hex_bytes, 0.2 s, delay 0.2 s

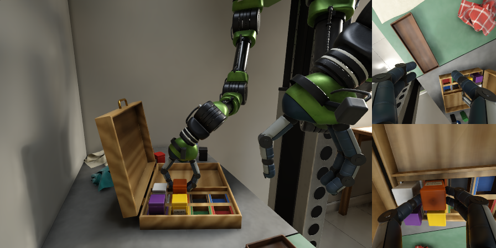R -20 324 565, -9 99 -4, 100 9 1, 39, tips 0 -29 144, 12 28 146, -12 27 146. L 177 145 280, -9 100 3, -96 -9 26, 69, tips 0 43 145, 12 -42 146, -12 -43 146. Base. Camera 399, 0 22 98, 100 0 0

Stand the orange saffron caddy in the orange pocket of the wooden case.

80180B836800800800CF2800800800800800800800800800800800800800800800736800800800800800800800800800800800800
